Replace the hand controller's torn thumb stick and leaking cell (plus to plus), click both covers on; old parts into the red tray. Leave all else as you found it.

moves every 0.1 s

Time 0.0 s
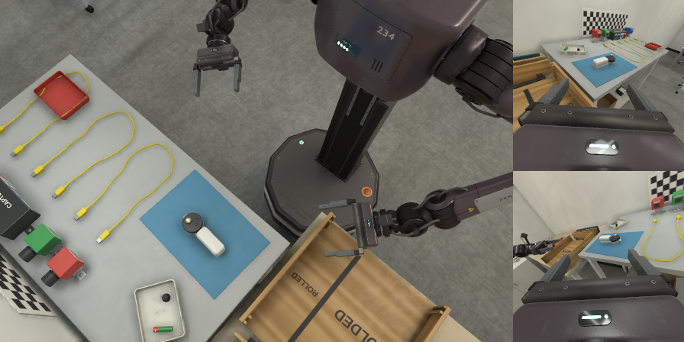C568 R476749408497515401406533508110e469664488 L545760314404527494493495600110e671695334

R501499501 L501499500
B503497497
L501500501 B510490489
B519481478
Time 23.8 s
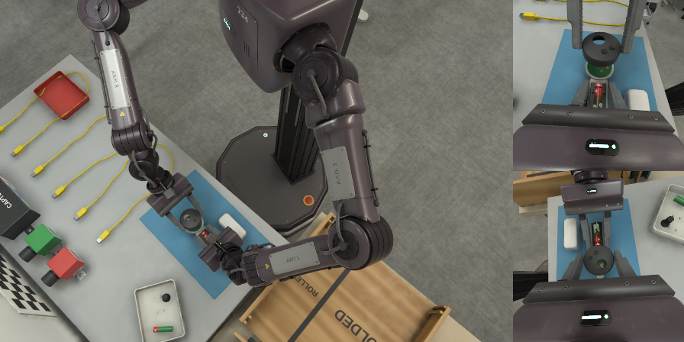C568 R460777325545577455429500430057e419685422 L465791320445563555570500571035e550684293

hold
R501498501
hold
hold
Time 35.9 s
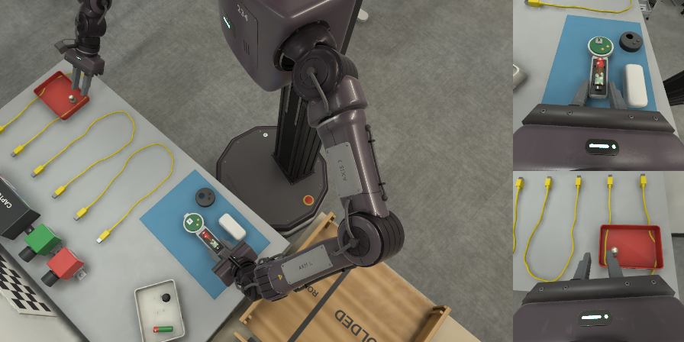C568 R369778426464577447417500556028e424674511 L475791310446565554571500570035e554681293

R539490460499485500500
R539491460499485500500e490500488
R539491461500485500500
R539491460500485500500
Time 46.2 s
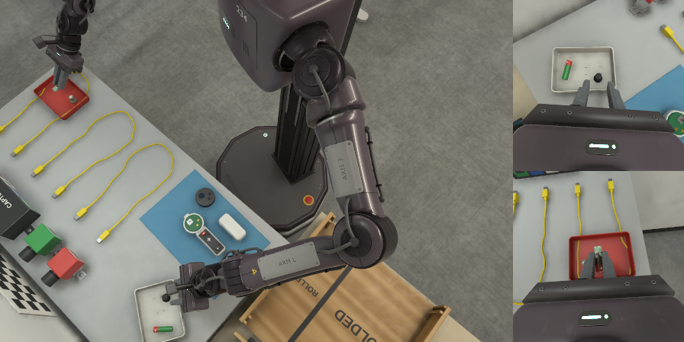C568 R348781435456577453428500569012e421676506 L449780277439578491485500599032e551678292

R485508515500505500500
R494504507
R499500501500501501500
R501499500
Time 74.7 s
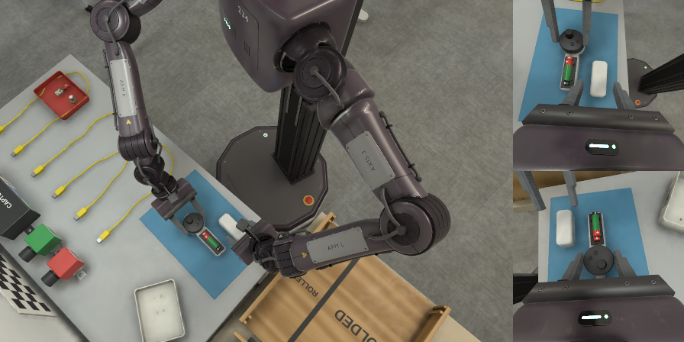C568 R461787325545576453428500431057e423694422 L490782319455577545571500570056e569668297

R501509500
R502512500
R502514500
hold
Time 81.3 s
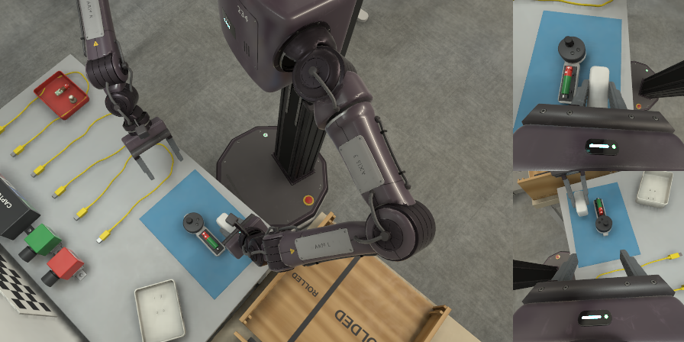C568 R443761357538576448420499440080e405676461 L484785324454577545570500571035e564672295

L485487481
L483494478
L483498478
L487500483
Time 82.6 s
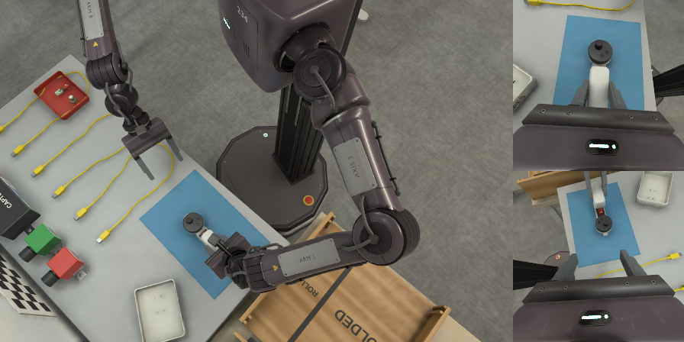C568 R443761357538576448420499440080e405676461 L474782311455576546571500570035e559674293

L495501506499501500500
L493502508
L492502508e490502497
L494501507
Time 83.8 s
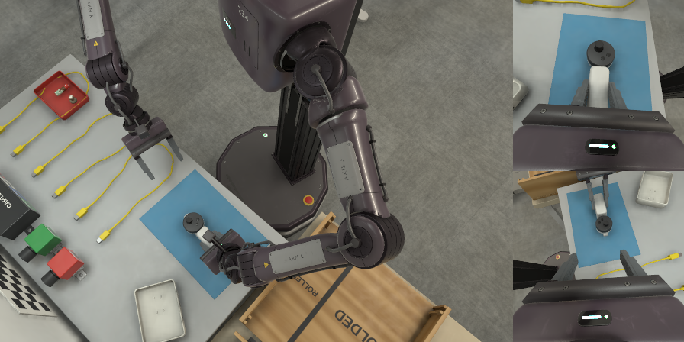C568 R444761357538576448420499440080e405677461 L470788315454576546572501570035e553678292

L499514503
L499515503
L499515503
hold
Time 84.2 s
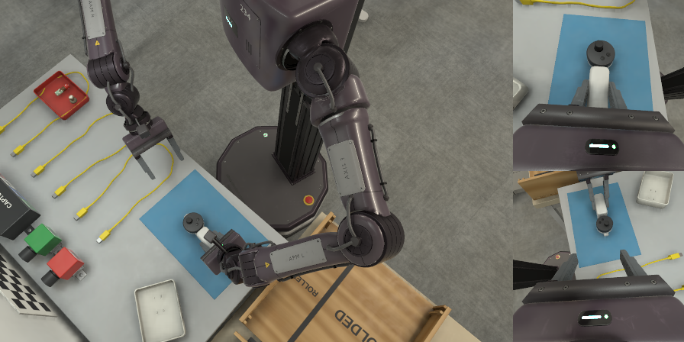C568 R444761357538576448420499440080e405677461 L470788315454575547572501570036e552678292

L500512503
L500507502
L501502502
L501498501
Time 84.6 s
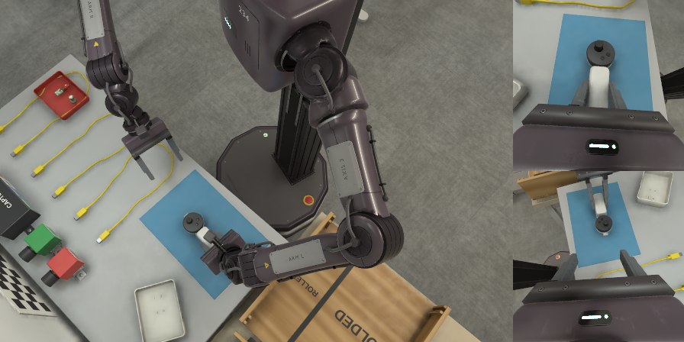C568 R443761357538576448420499440080e405677461 L470788315454575547572501569035e553678292

L501494501
R501499503500500500500 L501493501
L501494503
R501499502 L501496502
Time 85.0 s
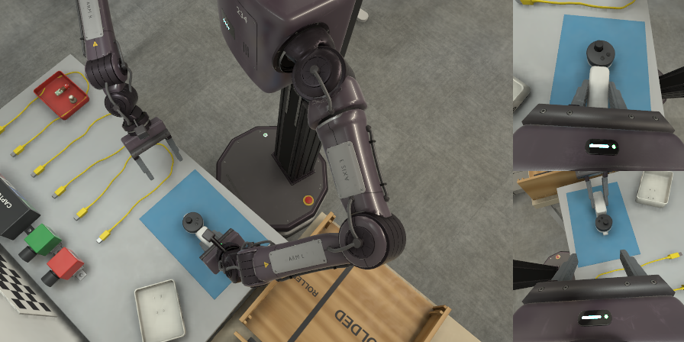C568 R443761357538577448420499440080e405677461 L470787315455577546572501570035e554677292

hold
hold
hold
hold
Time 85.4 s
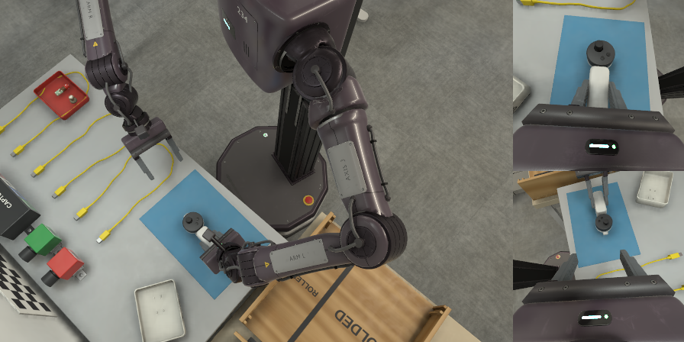C568 R443761357538577448420499440080e405677461 L470786314455577546572501570035e554677292

L500500501
L501501501
L501502502
L501503502
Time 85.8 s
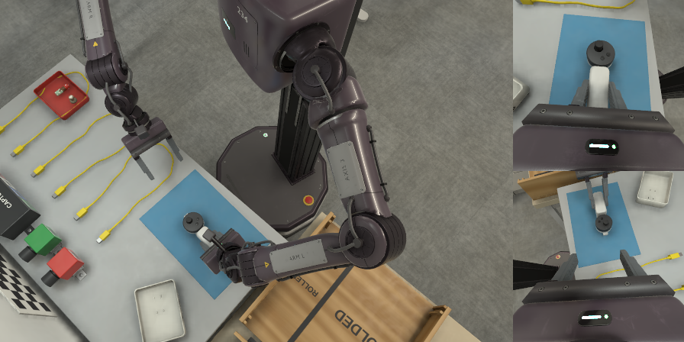C568 R443761357538577448420499440080e405677461 L470787315455576546572501570035e554677292

L500502501
L500501501500500500518
L500500501
hold
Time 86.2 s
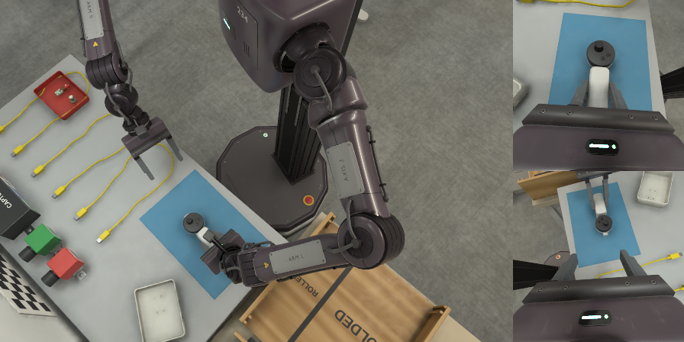C568 R443761357538577448420499440080e405677461 L470788314455576546572501570045e553678292

hold
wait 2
L501499501
L503495499
L506490496
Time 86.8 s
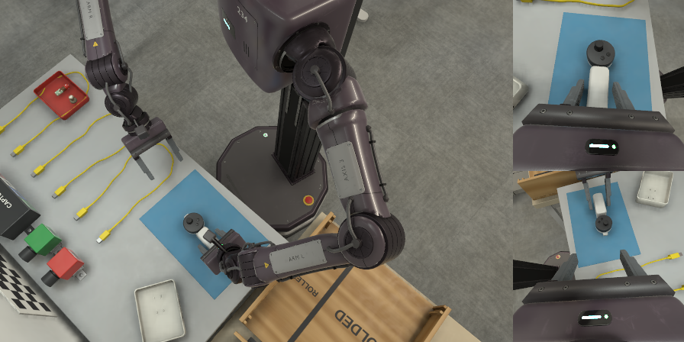C568 R443761357538577448420499440080e405677461 L471787314455576546572501570053e554677292

L510483492
L516477488500499500527
L523473486500495500500
L528471485500491500500
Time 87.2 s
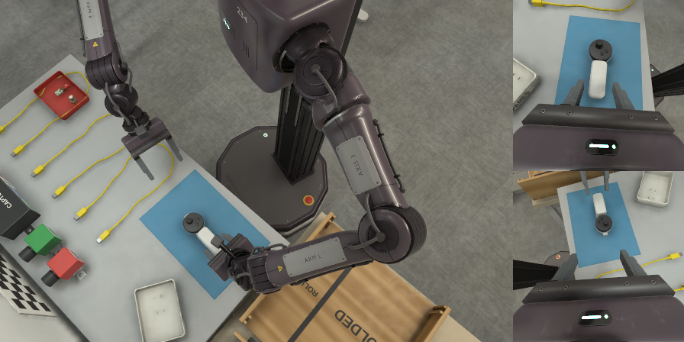C568 R443761357538577448420500440080e405677461 L477778308453577544569501572053e563671294

L534470484500488500500
L539471483501485500500
L540474483501484500500
L537478484500485500500
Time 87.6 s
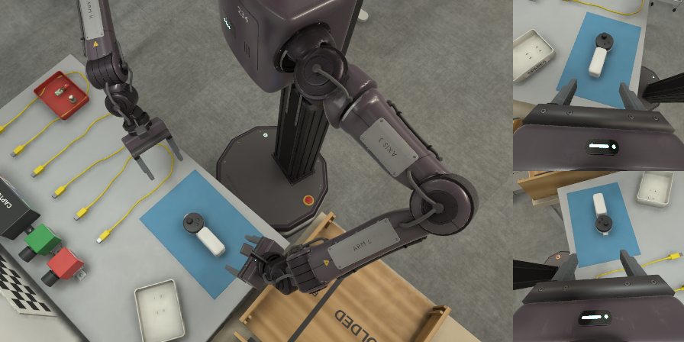C568 R443761357538577448420499440080e405677461 L494766300445576533552500586080e582659304

L528485489500489500500e523489522
L518491493500493500500e514494514
L508495496500496500500e504496505
L503499500
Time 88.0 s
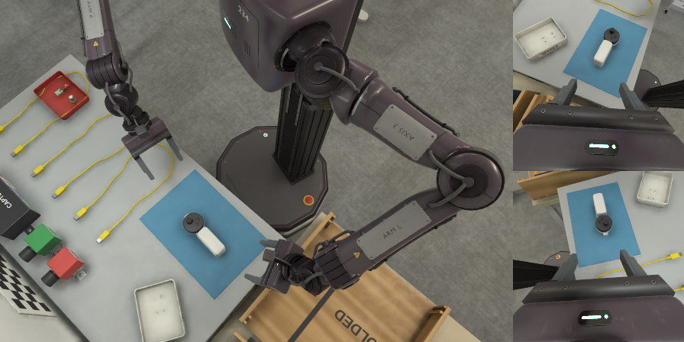C568 R443761357538577448420499440080e405676461 L502761296441576526541500591080e589655312

hold
hold
hold
hold
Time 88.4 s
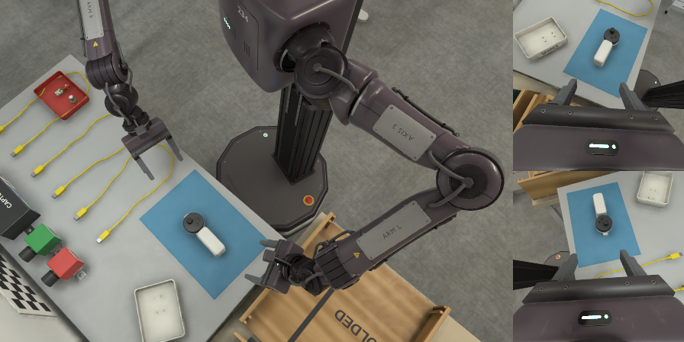C568 R443761357538577448420499440080e405677461 L503761296441576526541500591080e589655312

hold
L501499502
hold
hold
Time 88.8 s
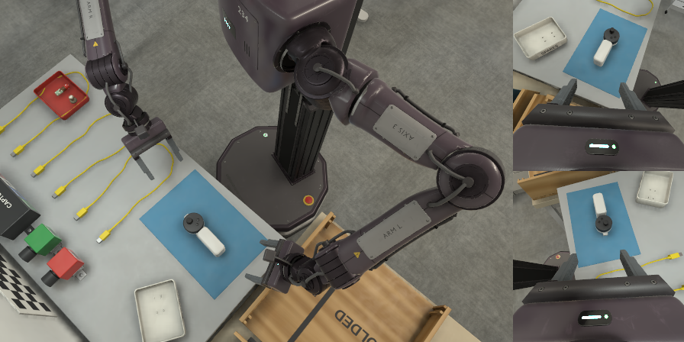C568 R443761357538577448420499440080e405676461 L503761296441576526541500591080e589654312

hold
hold
hold
hold
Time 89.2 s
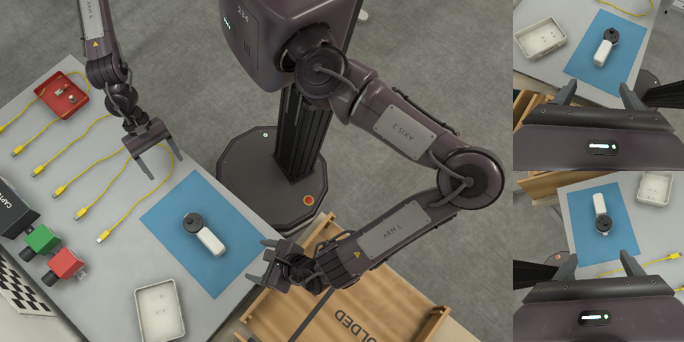C568 R443761357538577448420499440080e405676461 L503761296441576526541500591080e589654312

done
